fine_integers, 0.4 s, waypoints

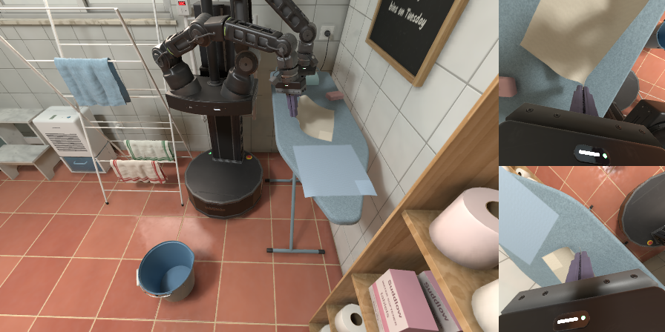R 294 431 963, 4 23 -97, -45 -86 -22, 2. L 88 451 950, 0 0 -100, 28 -96 0, 2. Camera 1143 380 1467, -71 -11 -70, -16 99 -1
29401,43061,96259,-28239,6863,264,171,8804,45140,94980,31077,4383,9,174

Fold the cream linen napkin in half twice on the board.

30260,43272,98644,-28607,3235,168,284,8056,46446,98155,31443,254,65,285
